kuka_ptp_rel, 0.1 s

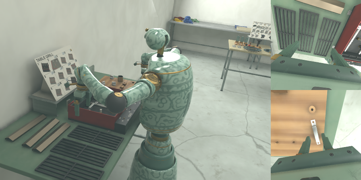R joints 90 98 -105 95 111 -79 3, 318 -602 60, 1 0 -100, 26 -96 1, 38. L joints 119 83 -101 119 139 -121 79, 383 399 236, -1 0 -100, 0 -100 0, 110. Torso joints 306. Base. Camera -195 1462 925, 24 -88 -42, -95 -31 10

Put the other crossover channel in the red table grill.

R: PTP_REL {A1 -0.84, A2 -0.74, A3 -1.01, A4 -0.72, A5 -0.57, A6 2.30, A7 -0.58}
L: PTP_REL {A1 0.00, A2 0.06, A3 0.01, A4 0.01, A5 -0.01, A6 0.00, A7 -0.05}
